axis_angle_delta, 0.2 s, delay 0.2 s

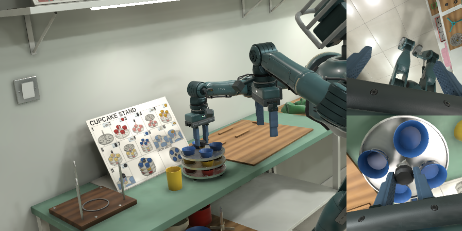R 545 -129 132, 1 0 -100, 71 70 0, 31. L 311 268 302, 0 0 -100, 26 -97 0, 110. Base. Camera 366 1520 689, 16 -95 -26, -98 -14 -10

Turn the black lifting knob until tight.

right position: 0.0 0.0 -0.2; rotation: -0.01 0.00 -1.00 4.0; gripper: 2.2
left position: 0.0 0.0 0.0
base: 0.0 0.0 0.0
